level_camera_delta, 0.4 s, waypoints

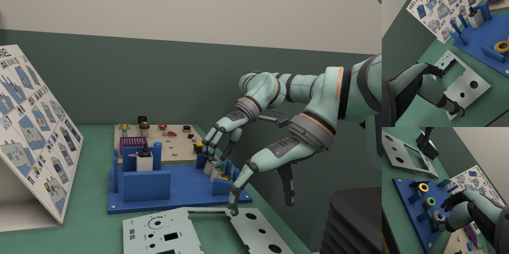R 78 251 607, -27 96 -6, -78 -25 -57, 33, tips 13 17 105, 20 62 105, 5 62 106. L 127 235 386, 1 100 0, 97 0 24, 81, tips 13 9 103, 18 -88 104, 3 -89 105. Base. Camera 294, 2 29 96, 100 -7 0

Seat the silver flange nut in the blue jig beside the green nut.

R502493501500500500499t500500500i500500500m501500500 Lt500500500i500500500m500500500
